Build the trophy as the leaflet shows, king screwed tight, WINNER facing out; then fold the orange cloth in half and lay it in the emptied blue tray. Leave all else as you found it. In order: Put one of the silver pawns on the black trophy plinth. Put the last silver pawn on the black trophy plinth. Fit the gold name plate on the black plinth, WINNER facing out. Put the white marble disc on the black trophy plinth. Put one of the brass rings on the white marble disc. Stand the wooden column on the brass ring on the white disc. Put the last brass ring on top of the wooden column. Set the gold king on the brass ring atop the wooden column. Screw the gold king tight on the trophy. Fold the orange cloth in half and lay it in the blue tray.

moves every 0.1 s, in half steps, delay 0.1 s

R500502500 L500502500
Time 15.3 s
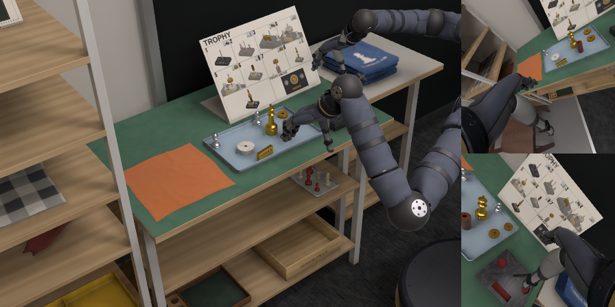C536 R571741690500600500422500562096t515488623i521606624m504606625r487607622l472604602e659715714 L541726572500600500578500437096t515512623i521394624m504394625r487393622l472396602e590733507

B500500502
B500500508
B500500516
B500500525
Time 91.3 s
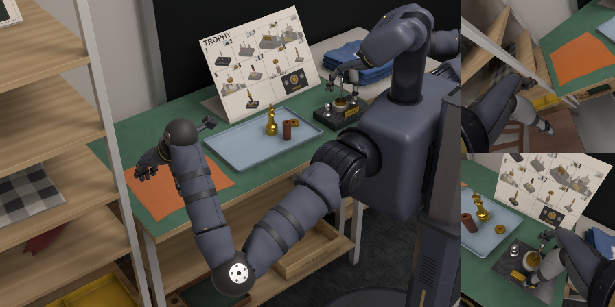C536 R581760687474594477434500575096t515489623i523603625m506599626r490540566l478539560e686706655 L450725535500600500570500429096t515512623i521394624m504394625r487393622l472396602e489733464

Ri500501500
Rm500501500
hold
hold
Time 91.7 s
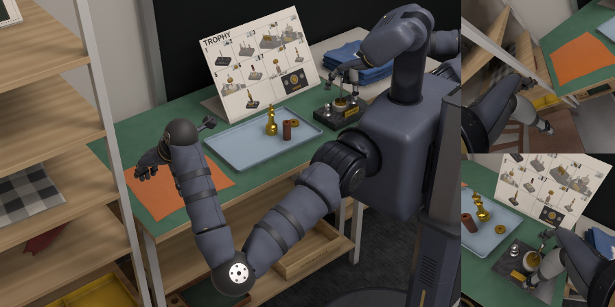C536 R581760687474594477434500575096t515488623i524606624m506606625r490540566l478539560e686706655 L450725535500600500570500429096t515512623i521394624m504394625r487393622l472396602e489733464

R498480499t500509501i500496501m500495500
R497452498500498500500t500517501i500488501m500488500
R486432492503494500500t500516501i500488501m500488500
R472432481505488496500t500513500i500488500m500488500
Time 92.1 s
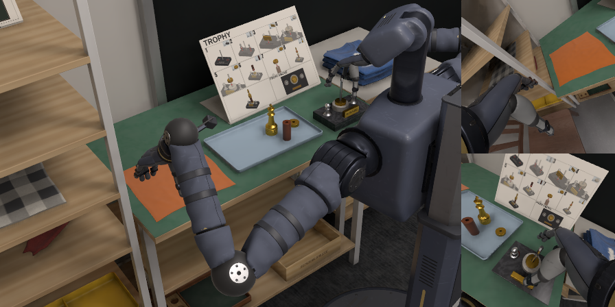C536 R581755687474594477433500574090t515496624i524601626m506601625r490540566l478539560e686706655 L450725535500600500570500429096t515512623i521394624m504394625r487393622l472396602e489733464

R452462468509478495500t500514500i500489500m500488500
R435496460512472494500t500513500i500489500m500488500
R427516454512470494500t500508500i500489500m500488500e436546544
R428520452512468494500t500504500i500490500m500490500
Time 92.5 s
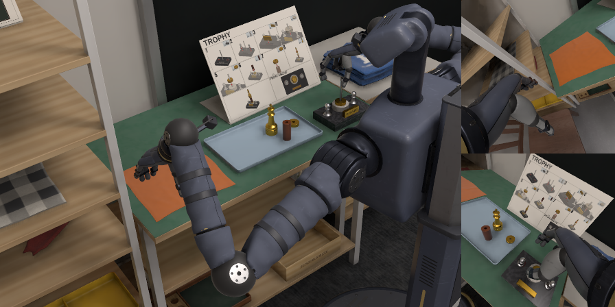C536 R572745681480596480423498564056t515514624i524585626m506585625r490540566l478539560e679713661 L450725535500600500570500429096t515512623i521394624m504394625r487393622l472396602e489733464

R428520452515468494500t500502500i500495500m500495500
R430522451515468494500t500499500i500499500m500499500
R428522452512468494500t501508499i500496499m500497499r500500499l501500499
R430522453512470494500t500501500i500497500m500498500r499500500l501500500
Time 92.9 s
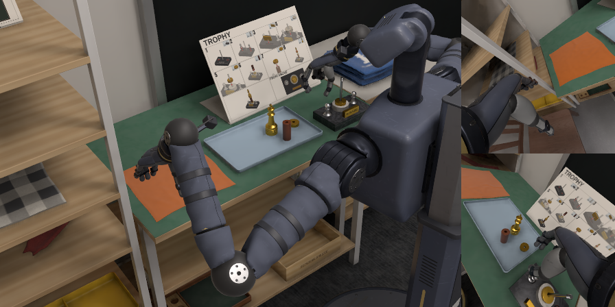C536 R557748671489598486410496544044t515518624i524577626m506577625r490540566l478539560e662722669 L450725535500600500570500429096t515512623i521394624m504394625r487393622l472396602e489733464

R431522452512470494500t500509499i499494499m500494499r500500498l500501498
R430522451514468495500t499497500i500501500m500500501r500500501l500500501
R428524452515468494500l500500501
R434526454512472494500t500495501
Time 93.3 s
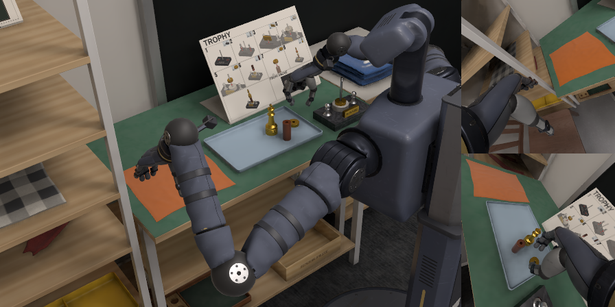C536 R542752661496600494402498521034t515523624i523572625m506573625r490540565l479539558e643728674 L450725535500600500570500429096t515512623i521394624m504394625r487393622l472396602e489733464

R456536469508480496500
R480542487
R495532496502498501500
hold
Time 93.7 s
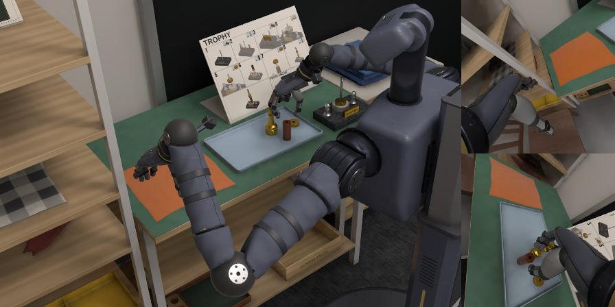C536 R532758655500600500400501506042t515518625i524575625m506575626r490540566l479539560e631732674 L450726535500600500570500429096t515512623i521394624m504394625r487393622l472396602e489733464

hold
hold
R498524499
R500542497498500499500
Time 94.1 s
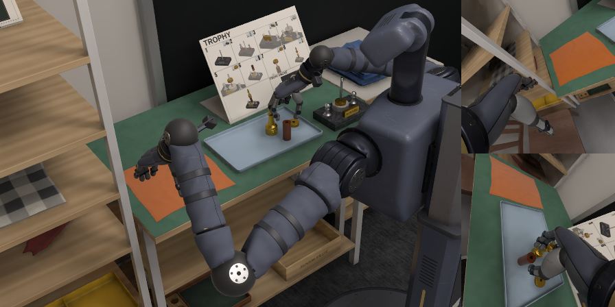C536 R532759655500600500400500506042t515518625i524575625m506575626r490540566l479539560e632732673 L450725535500600500570500429096t515512623i521394624m504394625r487393622l472396602e489733464

R500546500
R500540500
R500526500
R498512499
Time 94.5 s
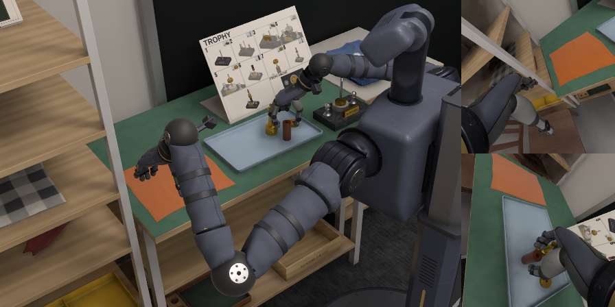C536 R533767654500600499400500506042t515518625i524575625m506575626r490540566l479539560e633736672 L450725535500600500570500429096t515512623i521394624m504394625r487393622l472396602e489733464

hold
hold
Rt500507500i500496501m500494500
hold
Ri500495500m500494500
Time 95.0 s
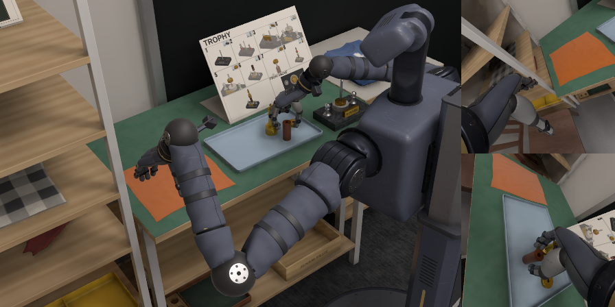C536 R532767654500600500400500506037t515521625i524573626m506572626r490540566l479539560e633736672 L450725535500600500570500429096t515512623i521394624m504394625r487393622l472396602e489733464

Rt500506500i500493500m500494500
Rt500505500i500493500m500494500
Rt500505500i500494500m500494500
Rt500500499i500493499m500499499
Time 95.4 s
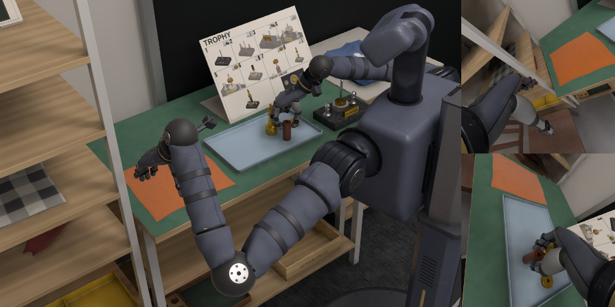C536 R532767654500600500400500506023t515527625i524565626m506566626r490540566l479539560e633736672 L450725535500600500570500429096t515512623i521394624m504394625r487393622l472396602e489733464

Ri500493499
Rt500508498i499496499m500496498r500500499l500500499
Rt501516497i499496499m500493498r500500497l501500497
Rt501514497i499498499m500494499
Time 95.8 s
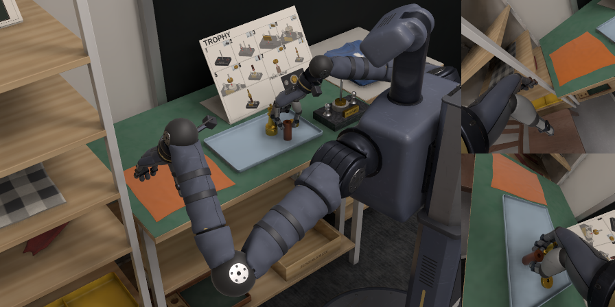C536 R532767654500600500400500506022t515527624i524562626m506564625r490540566l479539559e633736672 L450725535500600500570500429096t515512623i521394624m504394625r487393622l472396602e489733464

Rt501514497i499495498m500493498r500500497
Ri499494498r500500497l501500497
R502494501
R503470502r500500497
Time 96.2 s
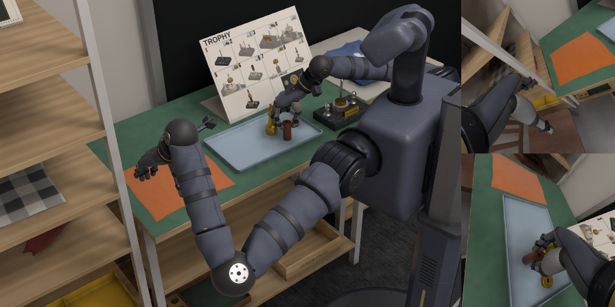C536 R533767654500600499400500506020t515528625i524563625m507564626r490540562l479539556e633736672 L450725535500600500570500429096t515512623i521394624m504394625r487393622l472396602e489733464

R519450515501506498500m499492497r500500497l500500498e514466511
R545446530501512498500
R564448542500516500500
R569450548500518500500t502513496r500501498l500501498
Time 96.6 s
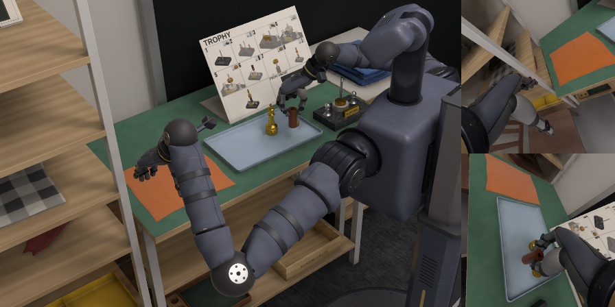C536 R539756659500600500401500512020t515528625i524563625m506564626r491540559l479539553e637730674 L450726535500600500570500429096t515512623i521394624m504394625r487393622l472396602e489733464

R569450548500518500500t502515496m500492497
R569452548500518500500t502516496i499493498m500491497
R569452548501520498500t501517495i499492498m500490496r499501499l500501499
R567450547501520498500t500515496i499493498m500491497
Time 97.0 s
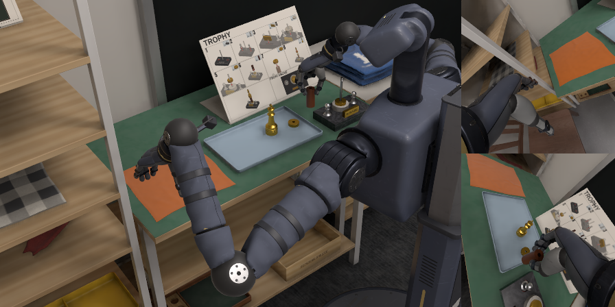C536 R555744670500600500403500525020t516528625i524563626m506564626r491541557l479540552e652722673 L450725535500600500570500429096t515512623i521394624m504394625r487393622l472396602e489733464

R567450547498518499500t500513496i499494498m500493497r499501499
R569452548498518499500r500502499l500501499
R569452548501518498500m500492497
R567450547501518498500i499495499l500501500
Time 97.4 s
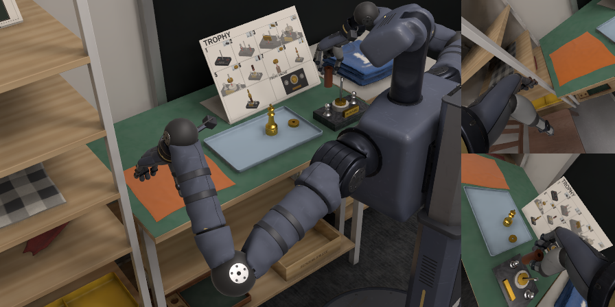C536 R570732680500600500408500539020t516528624i524562625m506564625r490542556l478541551e665715669 L450725535500600500570500429096t515512623i521394624m504394625r487393622l472396602e489733464

R555472537500514500500
R533508523500508500500
R514526511501504498500
R503520502
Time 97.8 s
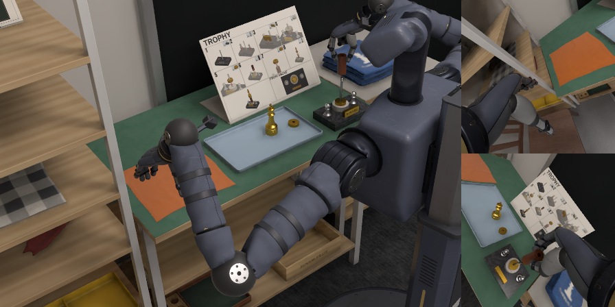C536 R580728687500600500412500547020t516528624i524563626m507564626r490543556l478542551e674711664 L450725535500600500570500429096t515512623i521394624m504394625r487393622l472396602e489733464

R498510499
hold
hold
R497514498
R497520498500500503500
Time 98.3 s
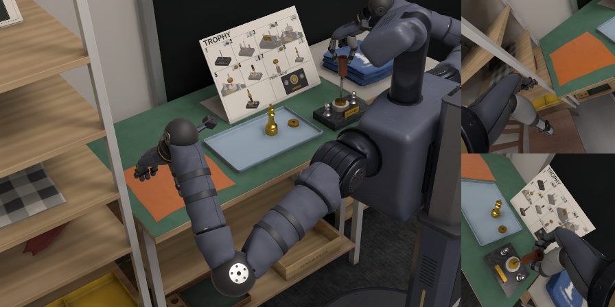C536 R580729687500600501412500547020t516528624i524563626m507564626r490543556l478542551e675711663 L450725535500600500570500429096t515512623i521394624m504394625r487393622l472396602e489733464

R500524497
R500520497
R498514499
hold
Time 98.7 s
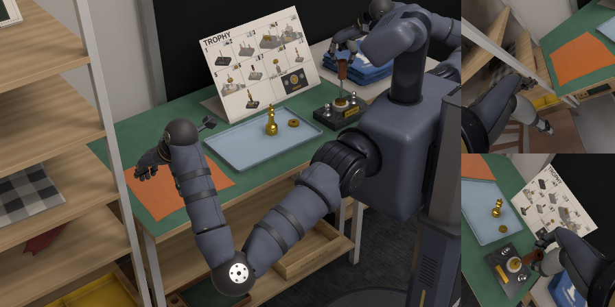C536 R580732686499600501412499547020t516528624i524563626m507564626r490543556l478542551e677710662 L450725535500600500570500429096t515512623i521394624m504394625r487393622l472396602e489733464

hold
hold
R500524500
R498544499
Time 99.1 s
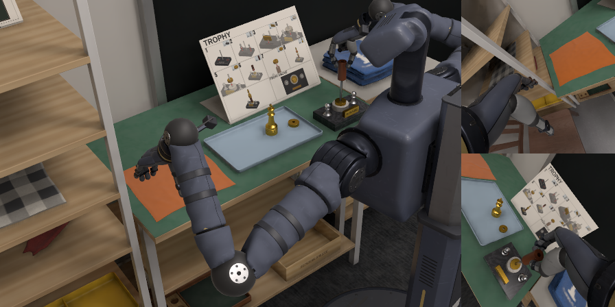C536 R580733686499600501412499547020t516528624i524563626m507564626r490543556l478542551e677711662 L450725535500600500570500429096t515512623i521394624m504394625r487393622l472396602e489733464

R498554499
R498556499m499491496
R498554499i499494498
R498552499
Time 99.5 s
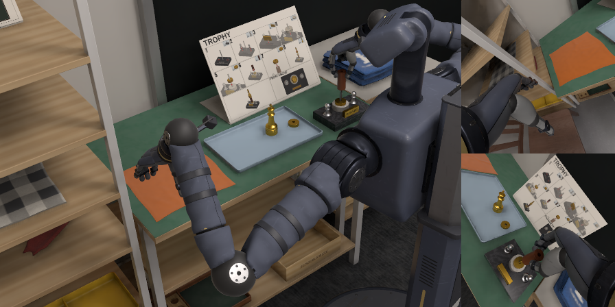C536 R580743686499600501412499547020t516528624i524563626m506564625r490543556l478542551e679710660 L450725535500600500570500429096t515512623i521394624m504394625r487393622l472396602e489733464

R498548499
R498544499
R498534499
R498526499
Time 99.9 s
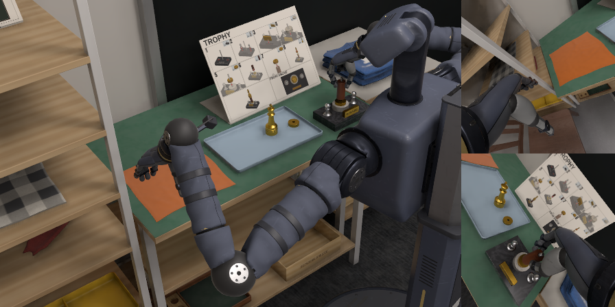C536 R580752686499600501412499547020t515528624i524562625m506563625r490543556l478542551e681711660 L450725535500600500570500429096t515512623i521394624m504394625r487393622l472396602e489733464

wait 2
R498506499
hold
Rt500511498i499496499m500494498
Rt500504499i500499499m500498499
Rt500499500i500501500m500501500
Rt500498500i500502500m500502500
Rt500497500i500503500m500503500
Rt500496500i500504500m500504500
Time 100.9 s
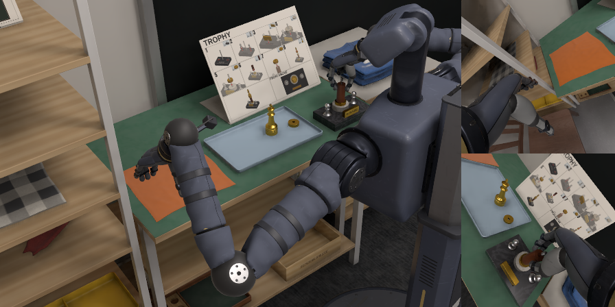C536 R580754686499600501412499547023t515526625i524564625m506565625r490543556l478542551e681711659 L450725535500600500570500429096t515512623i521394624m504394625r487393622l472396602e489733464

Rt500494500i500509500m500507500r500498504l501498502
Rt500496500r500499504l500499503
Rt500498500r500498507l501498506
Rm501501500l500499503
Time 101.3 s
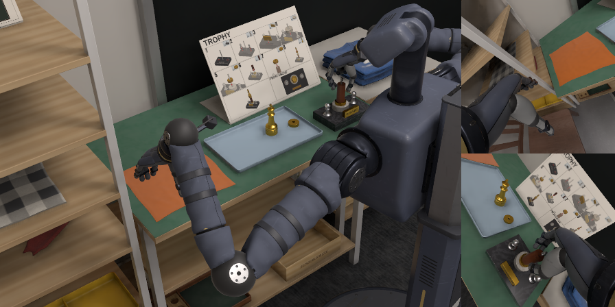C536 R580754686499600501412499547036t515521625i524571625m506571625r490541559l478541553e681711659 L450725535500600500570500429096t515512623i521394624m504394625r487393622l472396602e489733464

R498500499i499500500r500500504
R498476499r500500502l500500502
R491456495r500500502
R461474488
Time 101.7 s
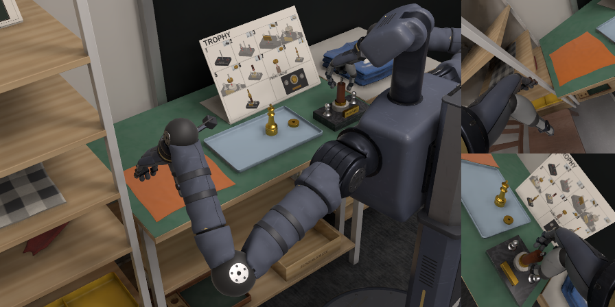C536 R580751686499600501412499547037t515520624i524573625m507572625r490541564l478540556e681711659 L450725535500600500570500429096t515512623i521394624m504394625r487393622l472396602e489733464

R427506479498500499500r500500501l500500502e431536543
R410534476
R406550475
R408558472
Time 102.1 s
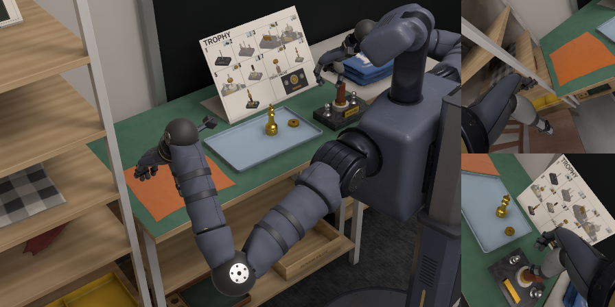C536 R567749683499600500412499547037t515520624i523573625m507572625r490541566l478540559e668717667 L450725535500600500570500429096t515512623i521394624m504394625r487393622l472396602e489733464

R409556470500502500500l501499500
R408556472
R414558474500500500500
R441558482
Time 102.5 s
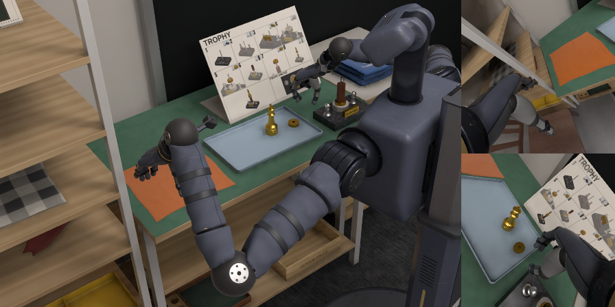C536 R548760677500600500412500548037t515520624i523573625m507572625r490541566l479539559e648728672 L450725535500600500570500429096t515512623i521394624m504394625r487393622l472396602e489733464

R473554492
R494536498
hold
hold
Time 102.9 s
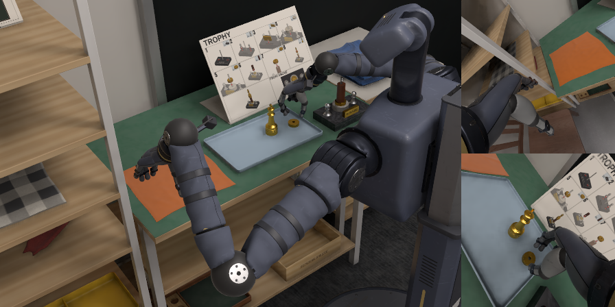C536 R540770675500600500412500548037t515520624i523573625m507572625r490541566l479539559e641734672 L450725535500600500570500429096t515512623i521394624m504394625r487393622l472396602e489733465

R498506499
Rt500496500i500504500m500505500
Rt500493500i500507500m500508500
hold
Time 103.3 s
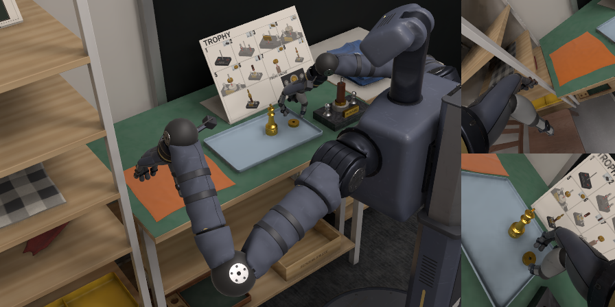C536 R540770675500600500412500548039t515520625i523574625m507573625r490541566l479539559e641734672 L450725535500600500570500429096t515512623i521394624m504394625r487393622l472396602e489733465

hold
hold
hold
R498508499
R498522499
